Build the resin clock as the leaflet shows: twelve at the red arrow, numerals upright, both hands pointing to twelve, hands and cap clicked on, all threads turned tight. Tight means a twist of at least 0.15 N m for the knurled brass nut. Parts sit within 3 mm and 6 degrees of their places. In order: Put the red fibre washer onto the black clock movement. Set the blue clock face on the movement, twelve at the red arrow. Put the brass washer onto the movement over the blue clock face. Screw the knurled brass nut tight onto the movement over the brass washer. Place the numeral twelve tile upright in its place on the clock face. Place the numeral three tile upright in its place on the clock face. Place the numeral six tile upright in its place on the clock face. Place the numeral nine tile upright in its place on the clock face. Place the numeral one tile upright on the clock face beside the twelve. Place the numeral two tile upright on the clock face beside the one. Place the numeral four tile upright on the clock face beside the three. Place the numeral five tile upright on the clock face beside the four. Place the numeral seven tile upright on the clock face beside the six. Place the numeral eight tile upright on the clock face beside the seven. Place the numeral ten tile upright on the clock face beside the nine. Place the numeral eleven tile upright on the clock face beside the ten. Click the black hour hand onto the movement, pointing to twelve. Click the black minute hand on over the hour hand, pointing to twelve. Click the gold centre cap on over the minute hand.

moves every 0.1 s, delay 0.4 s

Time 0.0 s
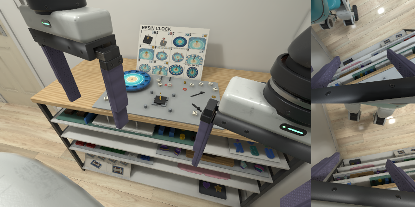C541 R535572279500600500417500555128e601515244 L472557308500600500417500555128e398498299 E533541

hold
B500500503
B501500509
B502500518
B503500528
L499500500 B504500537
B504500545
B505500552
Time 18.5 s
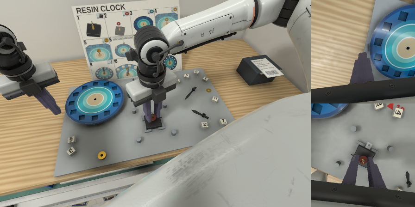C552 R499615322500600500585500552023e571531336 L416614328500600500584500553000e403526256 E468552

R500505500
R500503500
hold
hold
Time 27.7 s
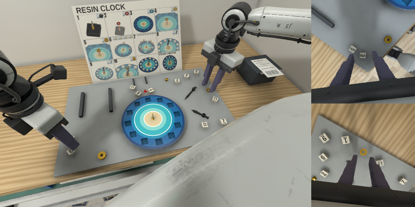C552 R557617360499600499554500416033e613538312 L435607297500600500580500440050e392517242 E468552

L449491489499548501500
L450491490499548501500
L450491490500549501500
L449490489500549501500
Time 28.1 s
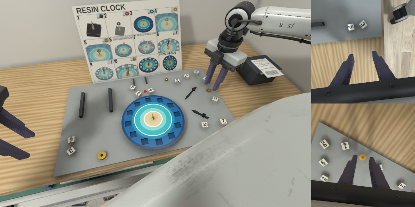C552 R559617361500600500554500416033e614539311 L411603292501600501516501401050e383519226 E468552

L457492491500541501500e497502487
L469495494500530501500e499499493
L483497496500518501500
L494498498
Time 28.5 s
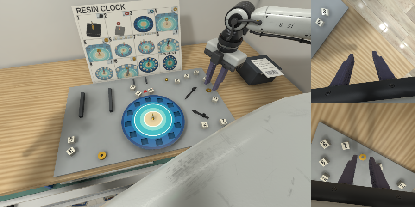C552 R559617361500600500554500416033e614539311 L389599287500600500445501416050e378523214 E468552

hold
hold
hold
hold
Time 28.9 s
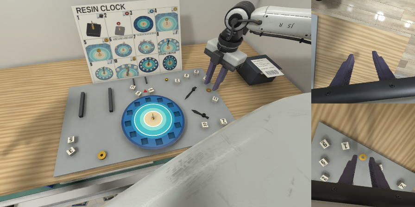C552 R559616361500600500554500416033e614539311 L377597285500600501417500444050e377524210 E468552

R500508500
R499515500
R499515501
R500511501
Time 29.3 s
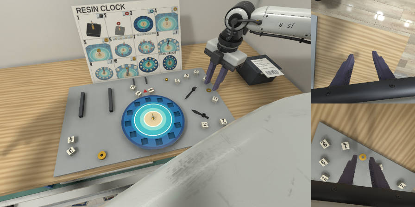C552 R559616361500600500554500416033e614539311 L377596285500600500418500443050e377524210 E468552

R501507499
R500504500500500500484
hold
hold
